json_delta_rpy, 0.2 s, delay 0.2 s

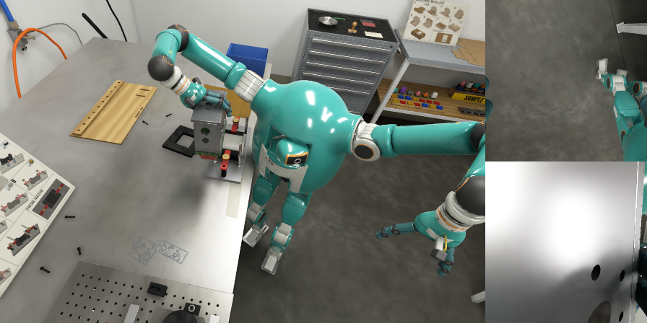R 256 -218 1213, -36 63 -69, -33 61 72, 1, tips 0 25 112, 12 42 146, -12 43 146. L 355 434 1193, 0 1 -100, 0 -100 -1, 126, tips 0 75 145, 12 -74 147, -12 -74 147. Base. Camera 838 195 1804, -59 -31 -75, -54 84 8

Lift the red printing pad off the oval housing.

{"right": {"position": {"x": -0.4, "y": -0.4, "z": -0.1}}, "base": {"forward": 17.3, "left": -0.8, "turn_left": 0.9}}
